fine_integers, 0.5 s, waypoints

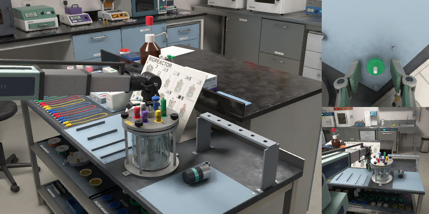R 778 -62 808, 0 0 -100, 77 64 0, 46. Base. Camera -18 -1214 1501, 55 75 -38, 80 -60 -2
77837,-6191,80786,-13329,-28413,-16,4603,0,0,0

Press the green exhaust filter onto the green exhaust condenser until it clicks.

77834,-6194,80777,-13339,-28436,0,0,1,-1,0
